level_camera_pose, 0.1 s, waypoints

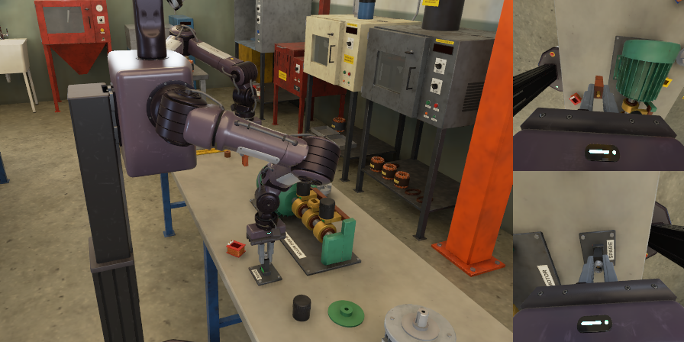R 37 788 1074, 0 100 0, -93 0 -36, 15. L -35 576 1422, 0 100 0, 93 0 36, 15. Base. Camera 850, 0 42 91, 100 -1 0
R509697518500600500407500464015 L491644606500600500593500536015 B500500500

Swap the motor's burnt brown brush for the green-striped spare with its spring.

R509697518500600500407500464008 L488644608501600500593499536008
